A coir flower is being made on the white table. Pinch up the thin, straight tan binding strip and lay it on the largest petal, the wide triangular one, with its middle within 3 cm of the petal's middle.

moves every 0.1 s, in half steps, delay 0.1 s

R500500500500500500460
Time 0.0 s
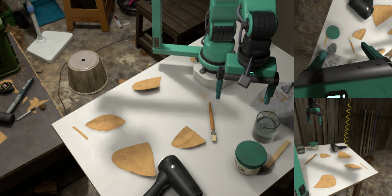C548 R554666401500600500401500517110

R487504502500498500460
R466510507500492500460
R434522513500486500460
R405532518500478500460
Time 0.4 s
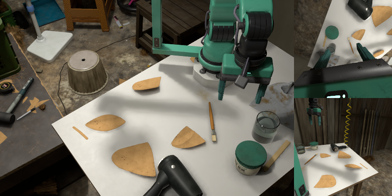C548 R549667402500600500401500514070

R382540523500474500462
R371544526500470500500
R366546526500470500500
R366548526500470500500
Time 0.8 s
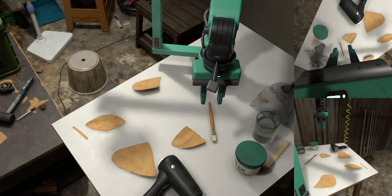C548 R532673405500600500400500500032

R366550526500470500500
R366552526500470500500
R366554526500470500500
R368556527500470500500
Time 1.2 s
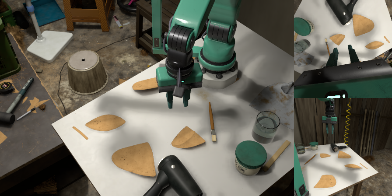C548 R508682410500600500402500481032

R368558527500470500500
R369558525500470500500
R369560525499470502500
R371562524497468501500
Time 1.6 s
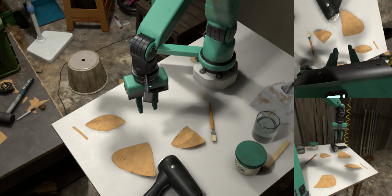C548 R490690414500600501406501467032

R371564524499468502500
R371566524500470500500
R373570524500470500500
R375574525500470500500
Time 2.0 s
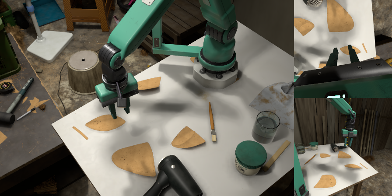C548 R466702419500600500414501450032

R378578524499470502500
R380582523499470502500
R389584521499470502500
R399586518500472500500
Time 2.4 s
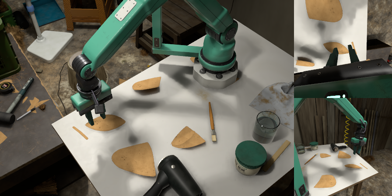C548 R449713422500600500422500437032

R419584515499476502500
R437578510499484502500
R459566507499490502500
R478550503
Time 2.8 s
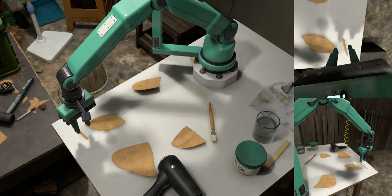C548 R436726425500600500431500428032

R491532501
hold
R500506500
hold
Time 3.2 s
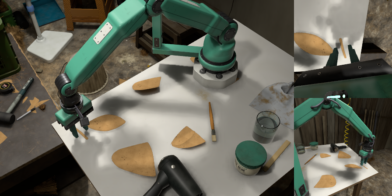C548 R434732425500600500432500427032

hold
R500500500
R499502502
R496504505
R495508509
R495510509
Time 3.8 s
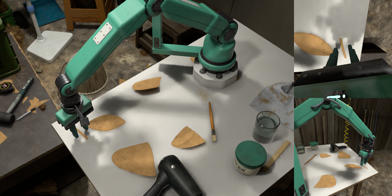C548 R434732426500600500432500427032

R495512509
R496512507
R496512505
R499512502
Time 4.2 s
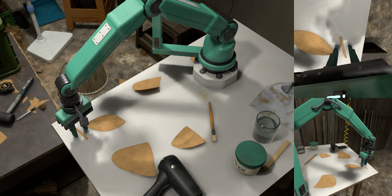C548 R433734427500600500432500427032

R500514500
R500514500
R500500500
hold
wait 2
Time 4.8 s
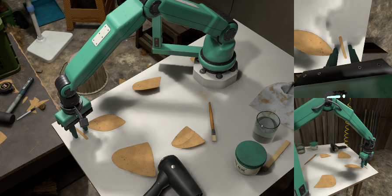C548 R433735427500600500432500427032

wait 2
R502500501500500500468
hold
R500500500
hold
R500498500
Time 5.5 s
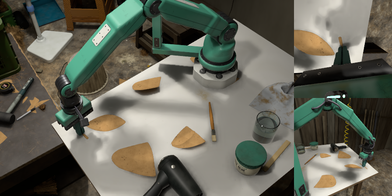C548 R433735427500600500432500427002

R500488500
R503476499
R506460496
R513450494
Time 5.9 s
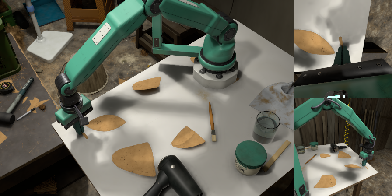C548 R433733427500600500432500427002

R518450489
R521460488
R514476490
R508488496
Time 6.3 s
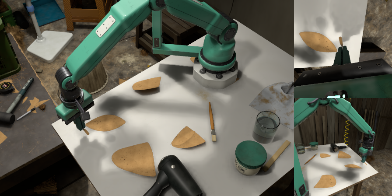C548 R436725425500600500432500427002

hold
hold
hold
R519496487
R543492474
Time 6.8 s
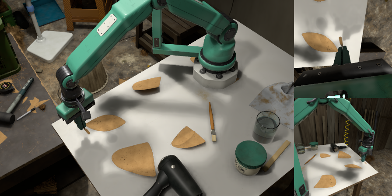C548 R437724425500600500432500427002

R577486454500498500500
R600486441
R619488431
R626496427
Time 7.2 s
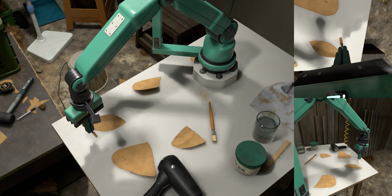C548 R448722418500600500432500427002

R626504427
R623514430
R609526436
R595536446
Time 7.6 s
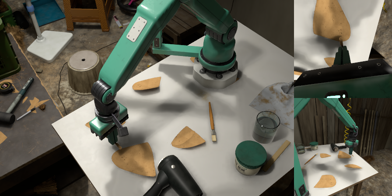C548 R466723407500600500432500427002

R569544460
R550548473
R527542484
R513534492
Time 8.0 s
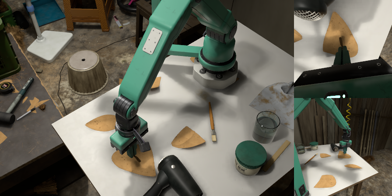C548 R480730399500600500432500427002

R505520498
hold
hold
hold
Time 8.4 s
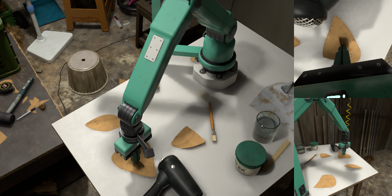C548 R481733398500600500432500427002

R500500500500500500530
hold
hold
hold
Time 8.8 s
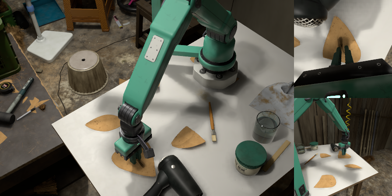C548 R481733398500600500432500427023

R500498500
R500486500
R500470500
R498448499
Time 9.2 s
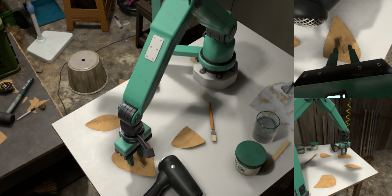C548 R481732398500600500432500427032

R498430499
R500410500
R500400500
R500410500
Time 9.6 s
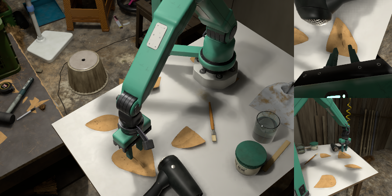C548 R481721398500600500432500427032

R500430500
R500460500
R500480500
R500494500
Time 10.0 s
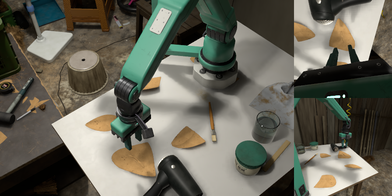C548 R481710398500600500432500427032

hold
hold
hold
hold
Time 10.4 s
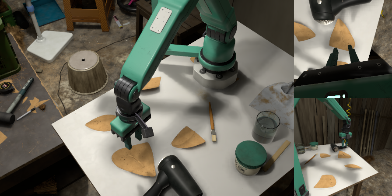C548 R481710398500600500432500427032

hold
hold
hold
hold
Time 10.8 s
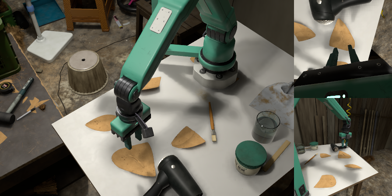C548 R481710398500600500432500427032

done
